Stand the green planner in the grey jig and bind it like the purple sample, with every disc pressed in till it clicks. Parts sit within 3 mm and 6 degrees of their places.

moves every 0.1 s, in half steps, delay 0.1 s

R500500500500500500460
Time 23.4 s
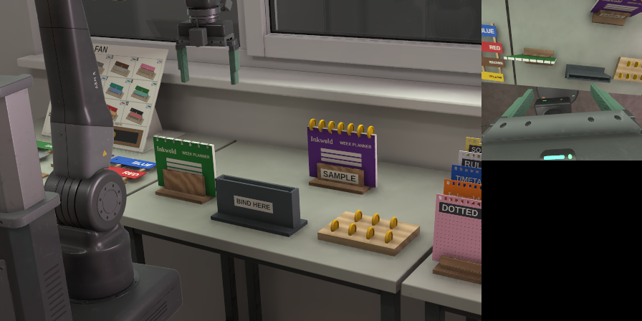C520 R476606676500600500591500459110e419531605

R494506505500490500460
R488514513500476500460
R482522519500468500500
R480524520500464500460
R480524520500462500460
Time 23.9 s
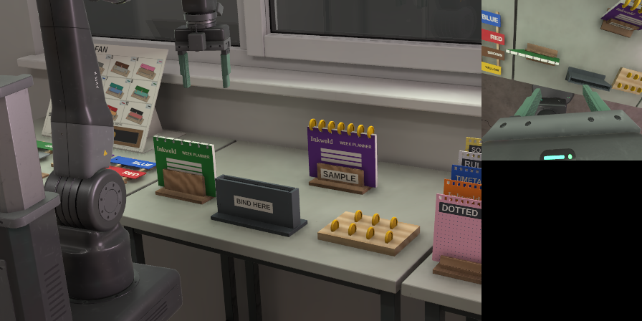C520 R473609679500600500597500476069e420531606

R482524522500464500500
R482524522500464500500
R482524522501464501500
R480524520501464501500
R482524519500464500500
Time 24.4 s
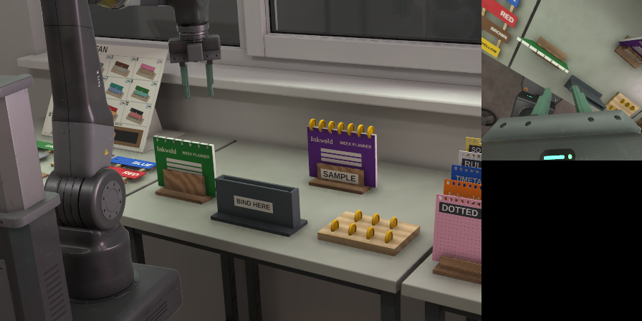C520 R468616685500600500599500511040e421531610

R482524519500462500500
R482522522500462500500
R480522520500464500500
R480524520500464500500
R480524520503464500500
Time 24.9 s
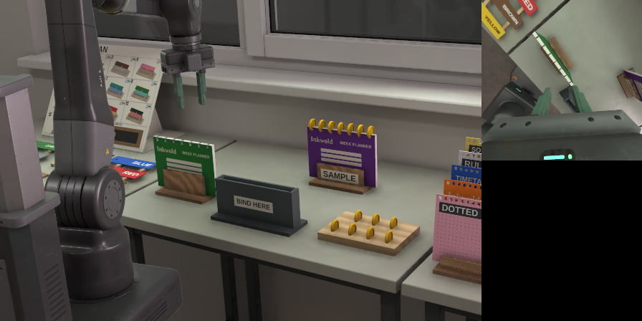C520 R463623690500600499590500544040e422532614

R480524520501464501500
R483524520500464500500
R483524520500464500500
R480522520500464500500
R482522519500466500500
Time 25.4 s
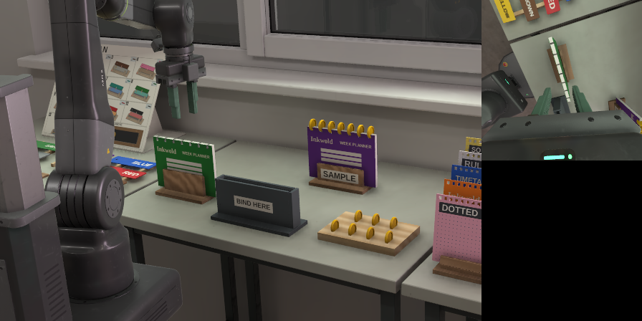C520 R458630696500600500569500572040e422533620

R488516513501474499500
R494506505
hold
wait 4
R500498497
hold
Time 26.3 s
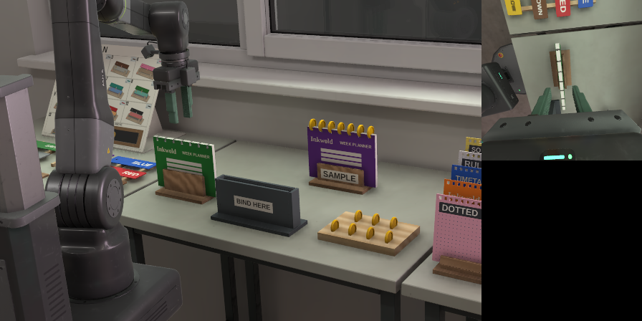C520 R456632699500600500558500582040e422533623

hold
R501504499
R500522497
R497544497
R499560499
R499566499
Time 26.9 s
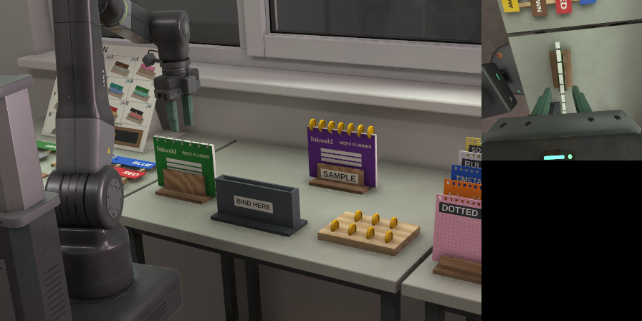C520 R456641698500600500558500582040e423534627

R499560499
R499550499501500501460
R499530499
R500510500500500500500
hold
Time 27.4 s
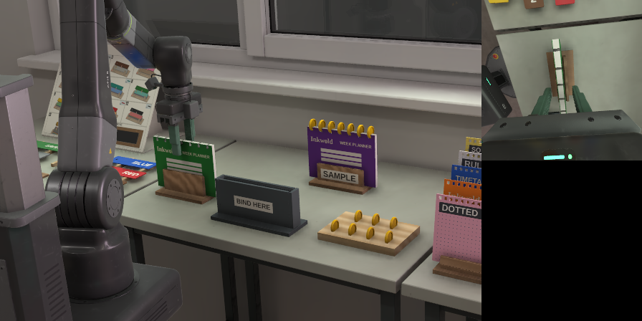C520 R456652698500600500558500582030e424536633

hold
R500498497
hold
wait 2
R499472499
R500442500
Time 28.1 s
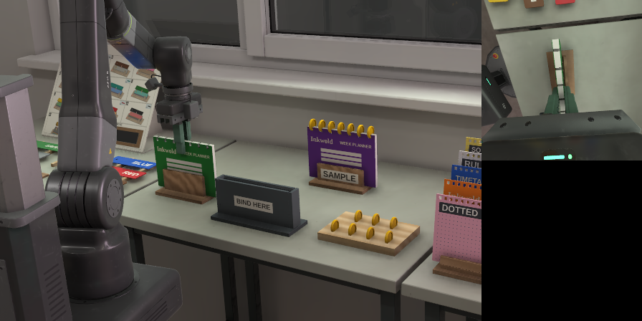C520 R456652698500600500558500582010e425536633

R501412499
R505400493
R523410472
R544432447
R561464427
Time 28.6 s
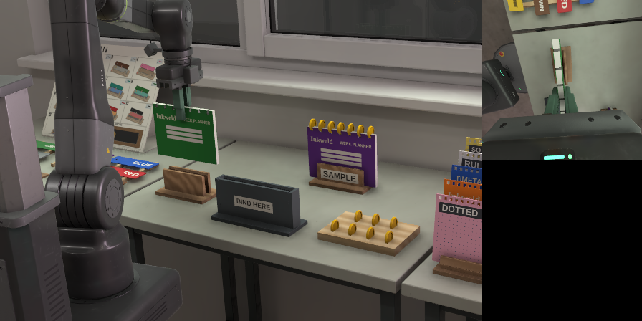C520 R459629694500600500558500582010e422533620

R569490418
R572502415
R572504415
R573504417
R570502419
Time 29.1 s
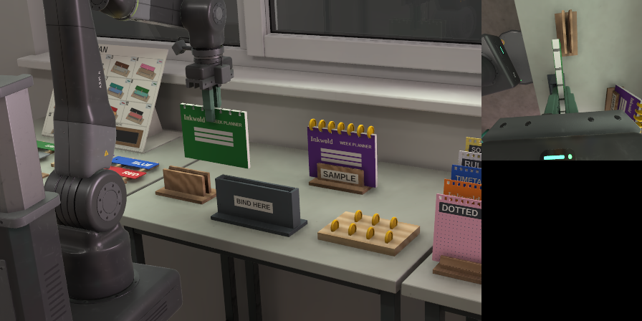C520 R478627672499600500558500582010e422531610

R558502433
R541502450
R521502473
R506500492
hold
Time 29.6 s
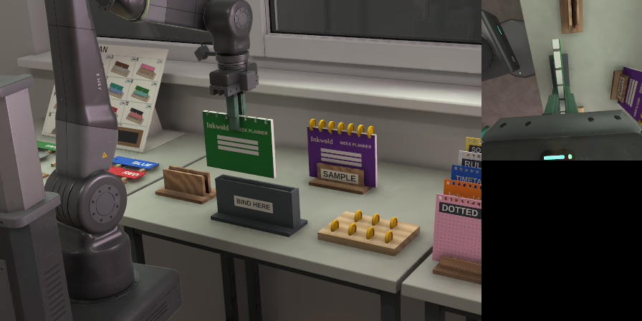C520 R490628659500600500558500582010e423531608

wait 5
R499500501
hold
hold
hold
R514500482
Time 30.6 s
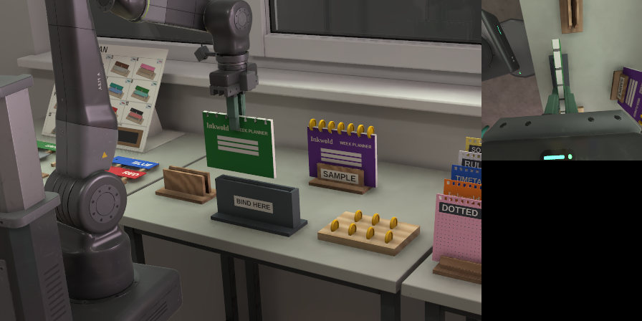C520 R490628659500600500558500582010e423531608

R529502466
R536504460
R532504464
R518510478
R506514492
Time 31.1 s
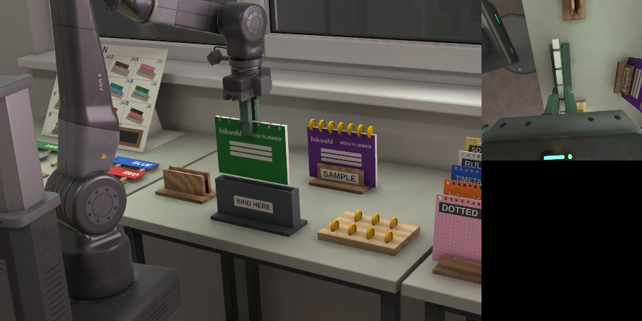C520 R497629651500600500558500582010e425531608

R500520500
R497528500
R499546501
R499560501
R499566499
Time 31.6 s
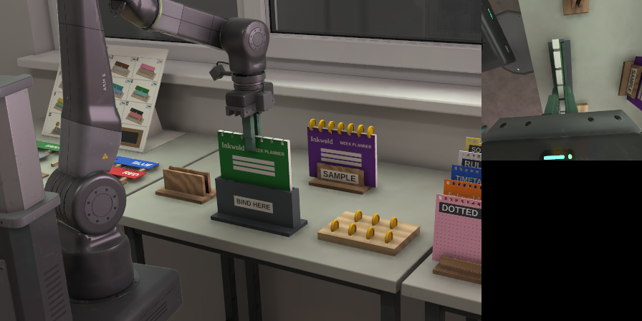C520 R497639651500600500558500582010e428532611

R499564499
R499548499
R497530500
R497514500
hold
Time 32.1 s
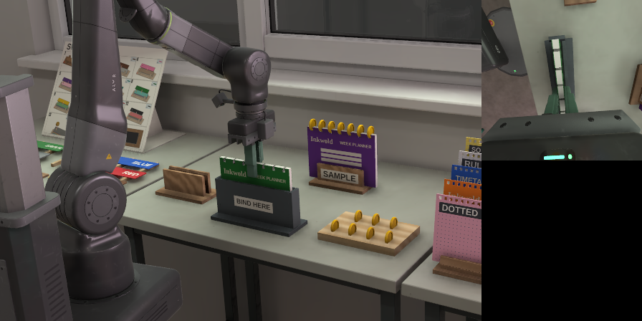C520 R497652651500600500558500582010e435533617

hold
R500500500500500500520
hold
hold
hold
hold
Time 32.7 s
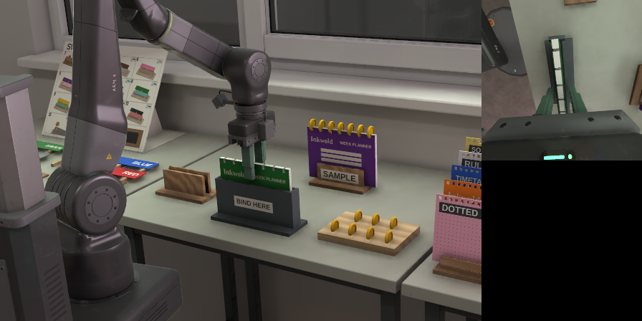C520 R497652651500600500558500582030e436534618

hold
R497486500
R497464500
R501450499500506500500
R506448495500518500500
R516458488500530500500
R530476479500534500500
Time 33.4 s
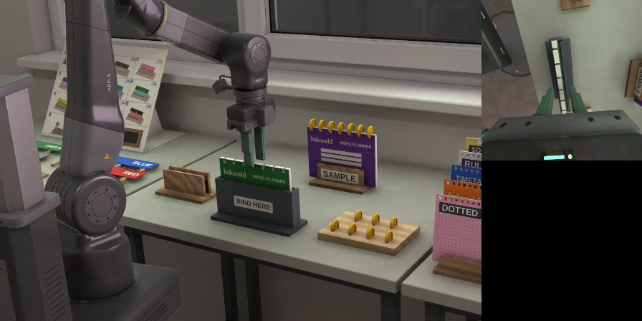C520 R498643651500600500563500578030e431532613

R540490473500536500500
R543498473500536500500
R543500473500536500488
R543500473500538500500
R541500471499538499500
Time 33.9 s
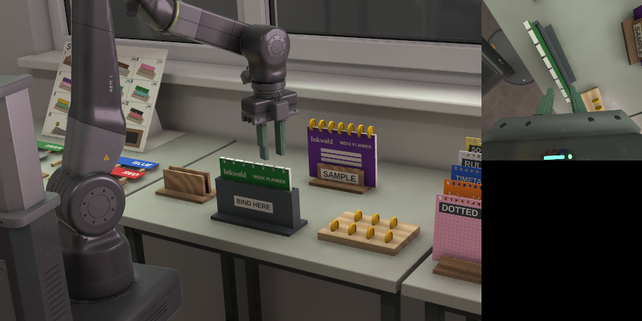C520 R508640644500600500585500553030e436533614

R541500471499536499500
R541500471500536500500
R541500471500536500500
R540504473500536500500
R538510474499536499500
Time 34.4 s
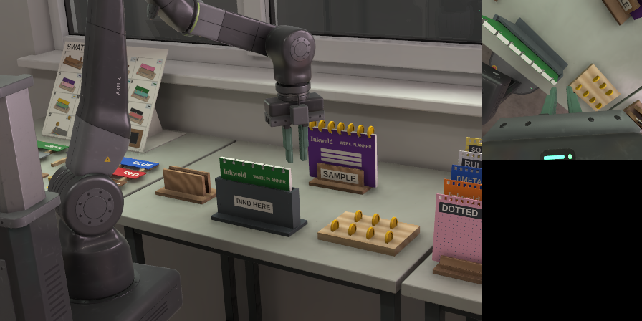C520 R520640636500600500598500520018e443535615

R537518475499536499500
R534526478500536500500
R530534479500536500500
R525540483500536500500
R519542488499536499500
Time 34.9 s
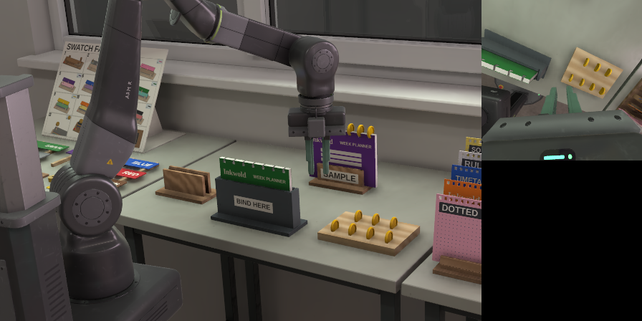C520 R530646630499600500599501486018e454538616

R513544491499536499500
R510546491500536500500
R512548489501538499500
R509546492500532500500
R504542496500524500500
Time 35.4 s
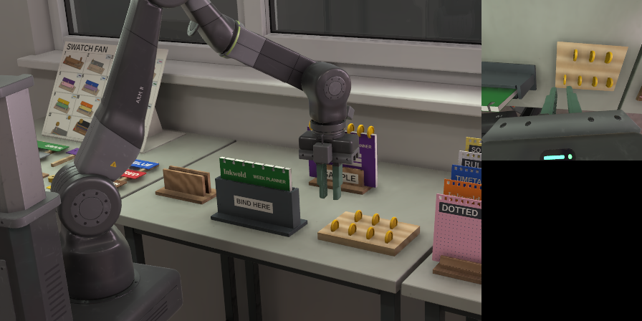C520 R535659627500600500588500453018e463543618

R501532499499514499500
hold
hold
R499498499
hold
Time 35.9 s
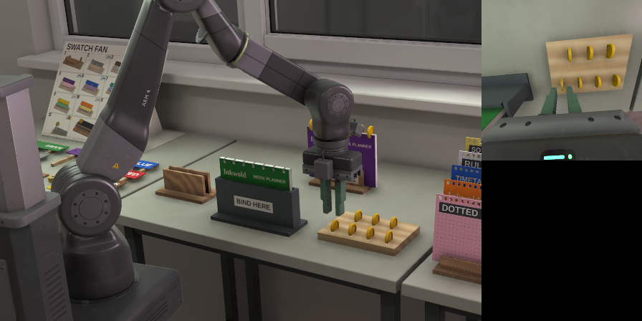C520 R536666626500600500582500442018e468545619

hold
R499516499
R499534499
R499534499
R499522501
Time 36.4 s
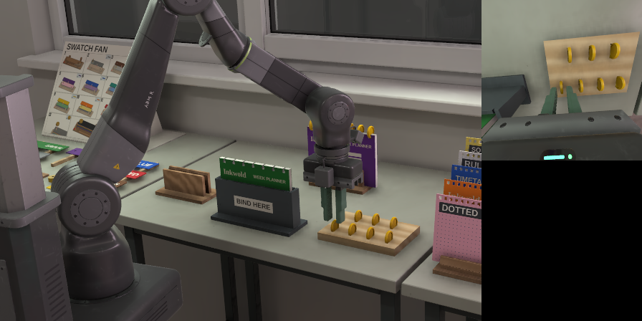C520 R536671626500600500582500443018e471547620

R497510500
hold
hold
R499498499501502499482
hold
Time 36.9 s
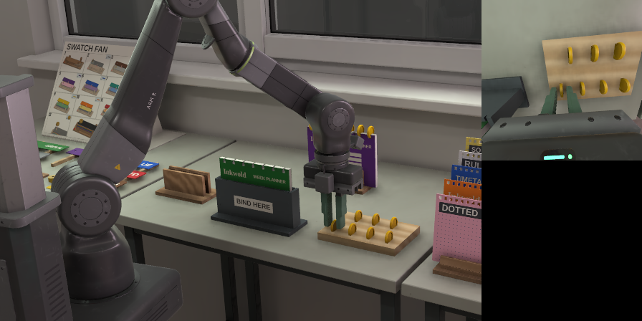C520 R536673626500600500582500443018e472548621

R499500501500500500500
R499500501
hold
hold
hold
hold
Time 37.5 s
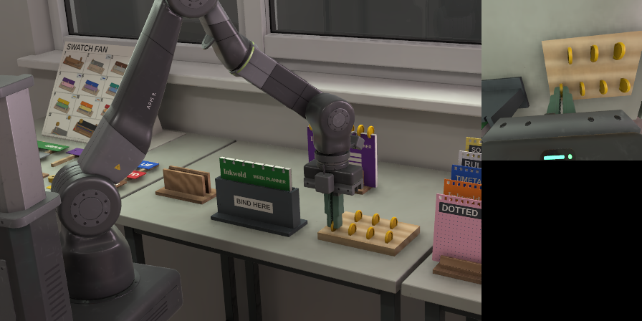C520 R536673626500600500582500442004e472548621

R497476500
R497448500
R490420504
R484406509
R472400517
R463404525
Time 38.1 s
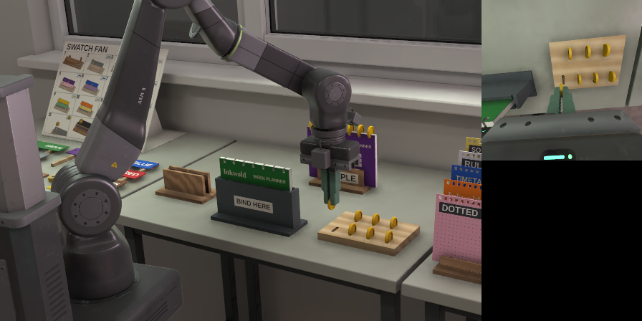C520 R535658627500600500582500442004e462542618

R453412531
R444424536
R431450545
R419476553
R413496556
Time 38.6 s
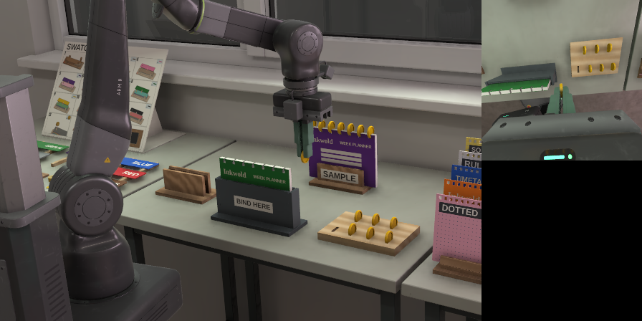C520 R521636636500600500582500442004e442534614

R412504557
R412508557
R412508557
R413508558
R416508556
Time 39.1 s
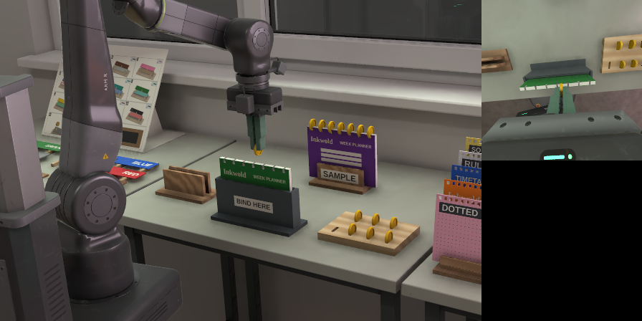C520 R497637652501600500582499442004e428532611

R431506545
R451504532
R475502517
R491500505
hold
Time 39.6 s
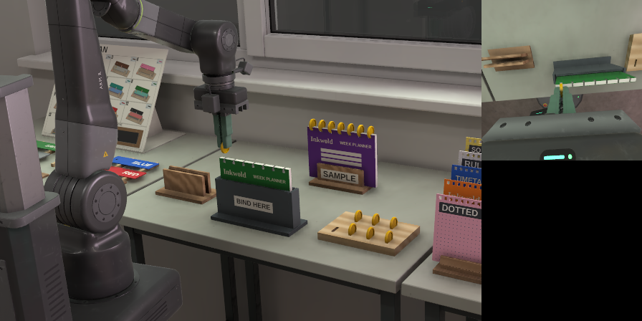C520 R482639662500600500582500442004e423531609

hold
R499510499
R497520497
R499522499
R500520500
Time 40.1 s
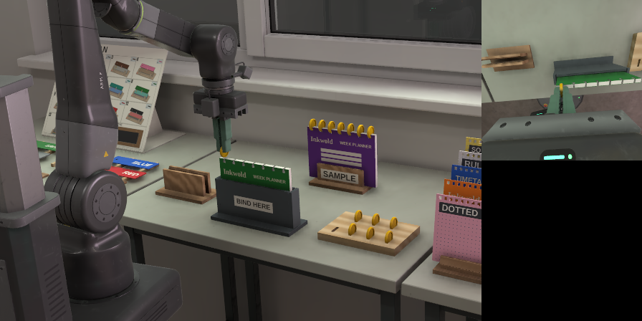C520 R481642662500600500582500442004e424531611

R500518500
R499516499
R497514500
hold
R497502500
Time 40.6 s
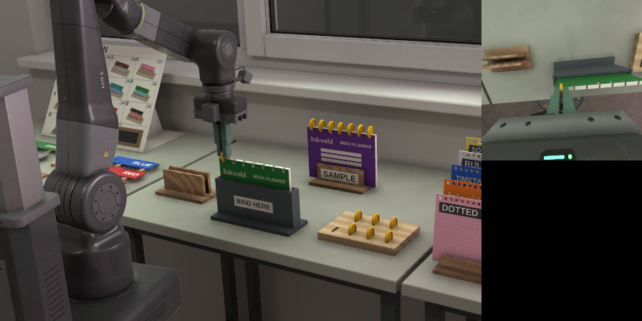C520 R481643662501600500582500442004e425531612

R497492500
R500488500
hold
hold
hold
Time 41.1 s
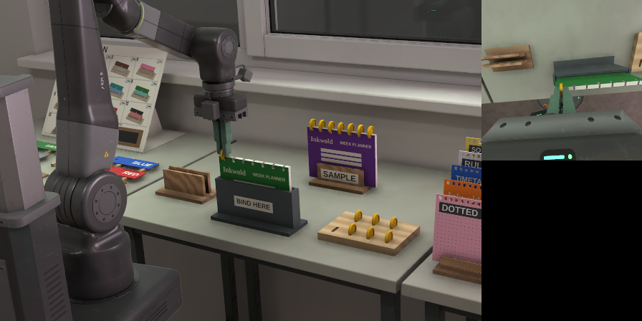C520 R481642662500600500582500442004e424531611

R499504501
R499510501500500500514
R499508499
hold
hold
hold
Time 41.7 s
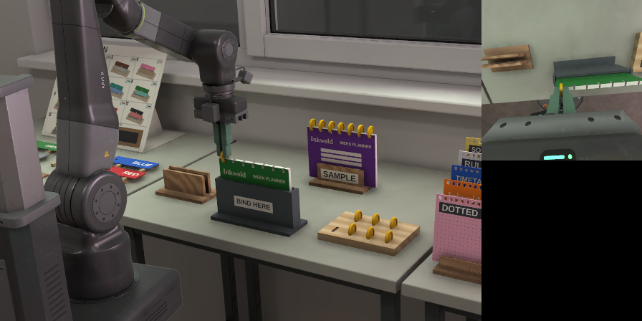C520 R481643662500600500582500442014e425532612

hold
R500496500
R500476500
R506456498
R538460485
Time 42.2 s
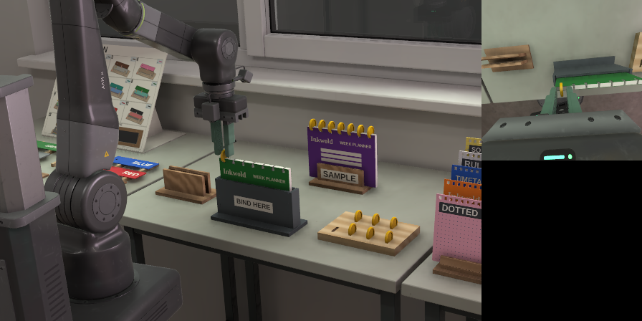C520 R481642662500600500582500442018e424531611

R571476472
R591494464
R597506462
R600510462
R599510463
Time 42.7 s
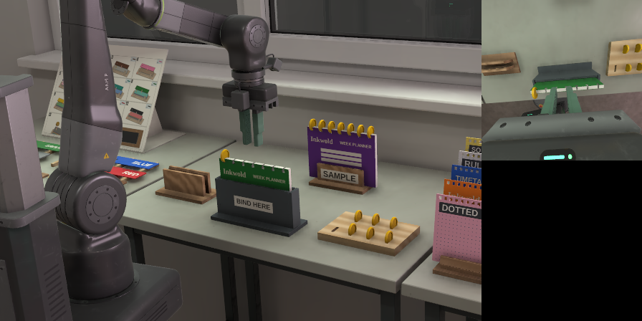C520 R500636655499600500582501442018e431532614

R597510462
R597512462
R593522463
R589536464
R580554469
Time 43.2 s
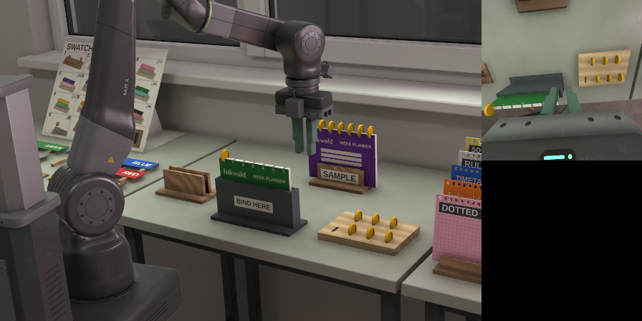C520 R527640645499600500582501442018e450537619

R571568472
R564576476
R555576478
R538566485
R520550490
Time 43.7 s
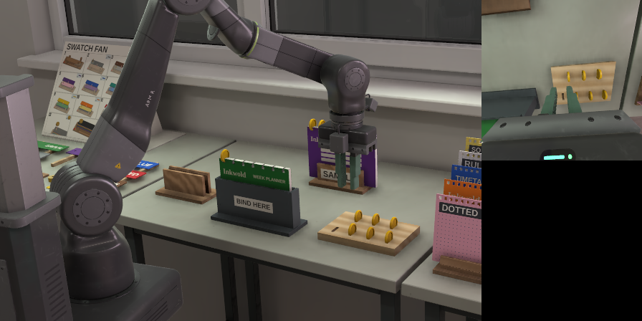C520 R546659637499600500582501442018e471548624

R507526496
hold
R497498500
hold
hold
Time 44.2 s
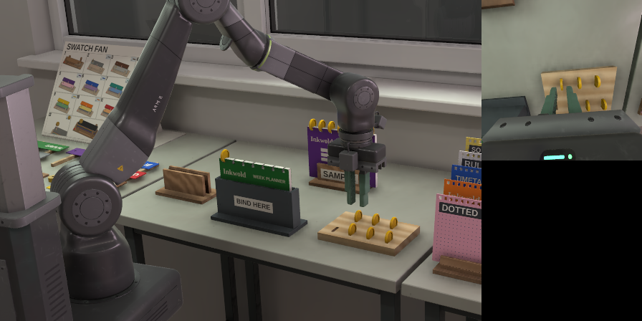C520 R549666636500600500582500442018e476551625

hold
hold
R497496500
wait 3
R499518501
R499534501
R499534501
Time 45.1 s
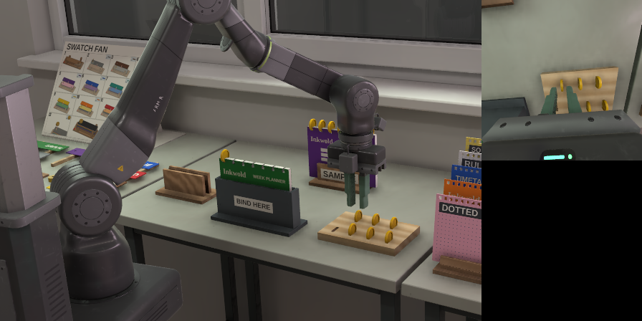C520 R549668636500600500582500442018e477552625

R497522500
R497510500
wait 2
R499498499500500500482
R499500499
hold
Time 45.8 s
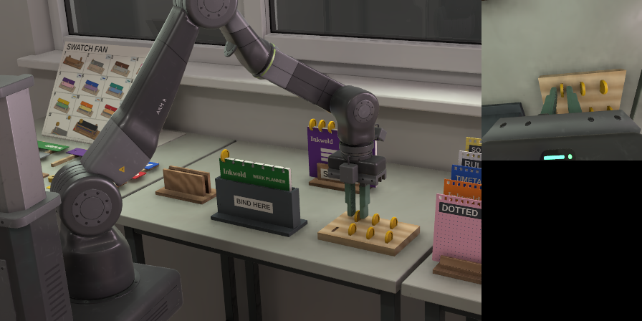C520 R549673636500600500582500442018e480554626

hold
hold
hold
hold
hold
hold
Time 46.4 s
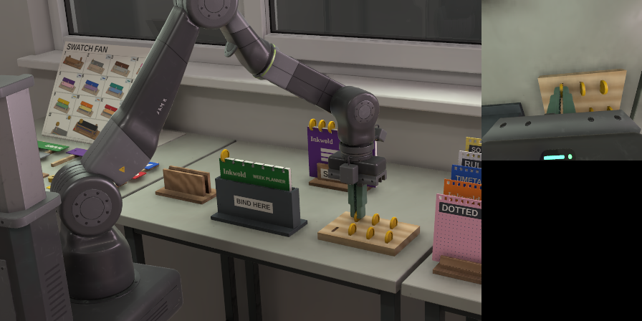C520 R549673636500600500582500442004e480554626

hold
R497474500
R496448501
R487422503
R477410507
R462406512
R448412517
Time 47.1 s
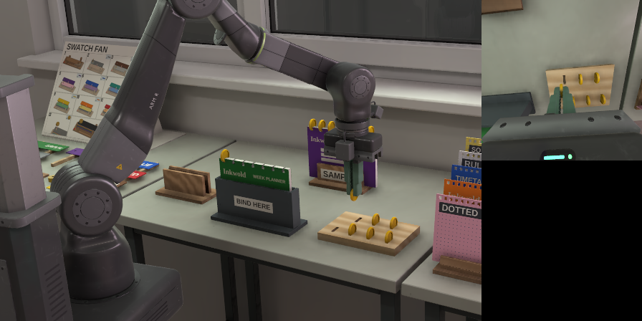C520 R547658637500600500582500442004e471548624

R438418520
R432424523
R423442525
R410466529
R403488532
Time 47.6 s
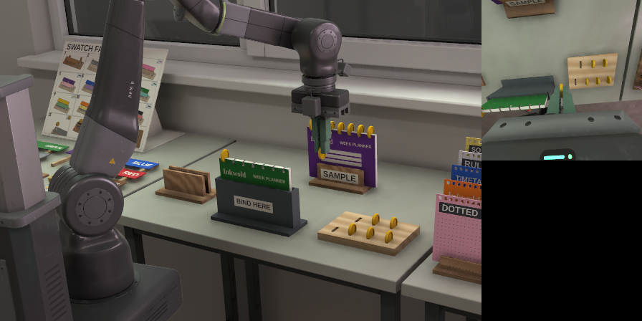C520 R530637643500600500582500442004e451538619

R402500534
R402506534
R400508532
R403508532
R407506531
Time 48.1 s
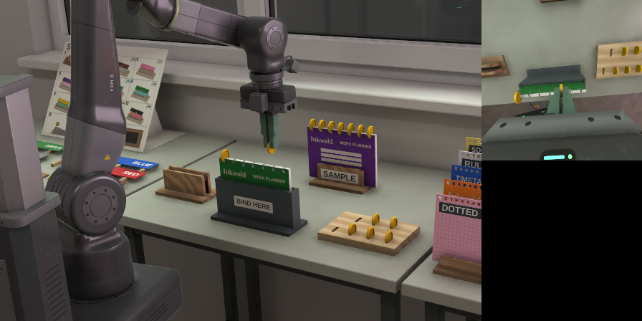C520 R504637652500600500582500442004e433533614

R423506525
R444504518
R471502510
R490500504
hold
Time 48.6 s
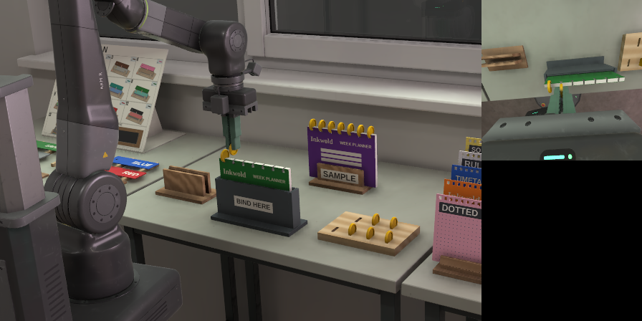C520 R486638658500600500582500442004e425531610

hold
hold
hold
R501500501
hold
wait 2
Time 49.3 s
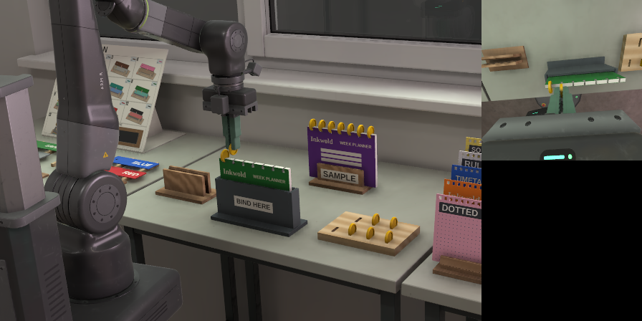C520 R486638658500600500582500442004e425531610

R500510500
R501520501
R501522501
R500520500
R499518499
R499514499
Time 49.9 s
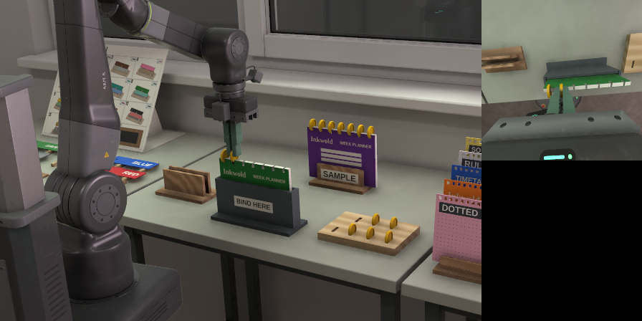C520 R487643659500600500582500442004e427532612

R499514499
hold
R497502500
R497490500
R499488501
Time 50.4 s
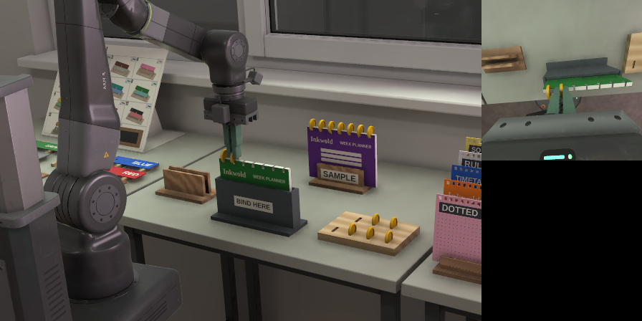C520 R487643658500600500582500442004e427532612

hold
hold
hold
R499504499
R499510499500500500514
hold
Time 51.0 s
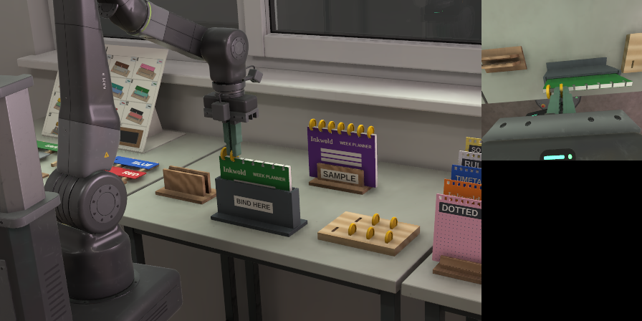C520 R487643659500600500582500442004e427532612

hold
hold
hold
hold
R500496500
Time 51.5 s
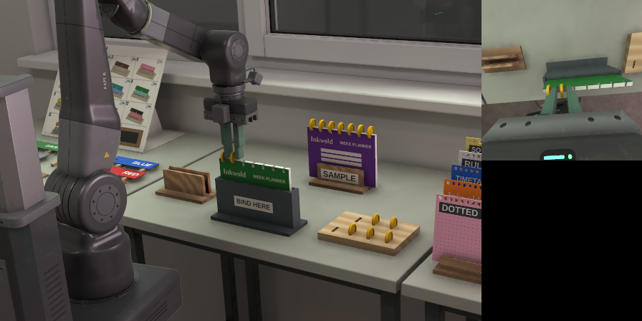C520 R487644658500600500582500442018e427532612

R501472499
R509452495
R540460473
R572484452
R591502440
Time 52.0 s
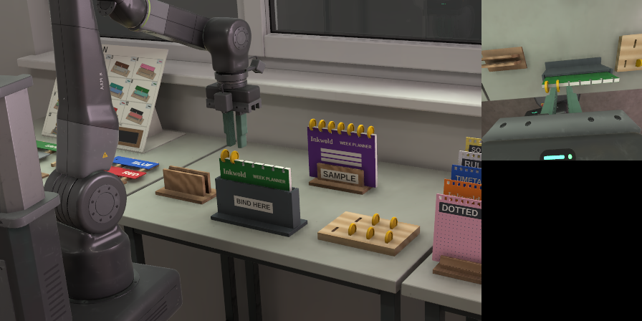C520 R493636655500600500582500442018e427532611

R594510438
R593512436
R593516436
R590526439
R587538442
